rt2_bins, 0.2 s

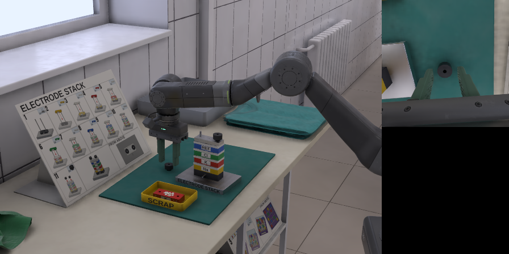R 752 -140 40, 0 0 -100, 91 -41 0, 40. Camera 446 1399 739, 14 -92 -35, -99 -15 0

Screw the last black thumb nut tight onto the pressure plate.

0 128 128 120 128 128 128 161
